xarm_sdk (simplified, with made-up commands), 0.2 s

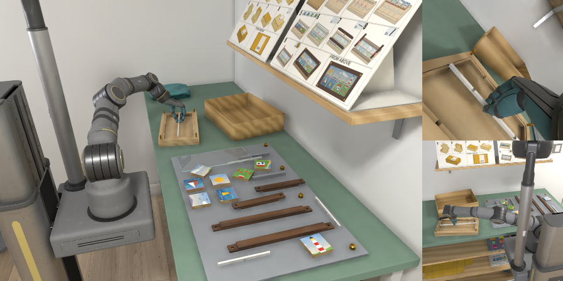R 344 505 44, 2 -6 -100, 99 -12 3, 1, tips 13 32 105, 17 46 106, 4 45 105. Base. Camera 184 -862 631, 19 87 -45, 97 -23 -3
arm.set_servo_cartesian([344.0, 505.1, 44.0, 178.5, 3.4, 83.3])
arm.set_gripper_position(7)
arm.move_thumb(13.1, 32.2, 104.9)
arm.move_index(17.3, 45.6, 105.5)
arm.move_middle(3.8, 45.4, 105.4)
base.move(0.0, 0.0, 0.0)

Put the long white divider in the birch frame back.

arm.set_servo_cartesian([346.6, 505.9, 43.4, 178.6, 3.4, 83.3])
arm.set_gripper_position(0)
arm.move_thumb(14.2, 41.3, 101.9)
arm.move_index(16.9, 39.8, 103.4)
arm.move_middle(3.6, 42.0, 103.9)
base.move(0.0, -0.1, 0.0)
